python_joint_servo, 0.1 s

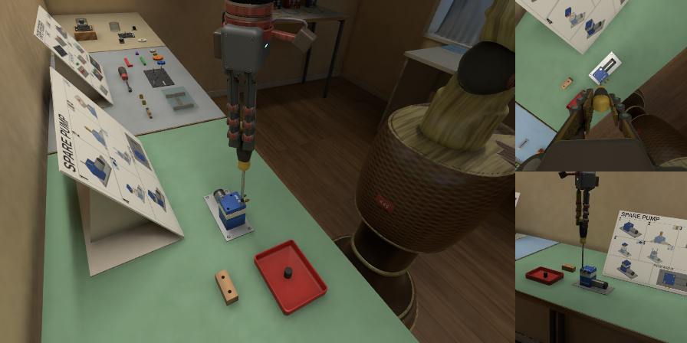R joints 11 12 26 81 0 61 35, 619 -114 265, -1 0 -100, -72 -70 1, 31. Torso joints 257. Camera 835 240 533, -44 -62 -66, -85 53 6
arm.servo_j([0.192, 0.203, 0.457, 1.414, -0.004, 1.072, 0.607])
arm.gripper.move(0.031)
torso.move(0.257)

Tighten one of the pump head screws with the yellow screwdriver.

arm.servo_j([0.195, 0.206, 0.458, 1.415, 0.002, 1.070, 1.151])
arm.gripper.move(0.001)
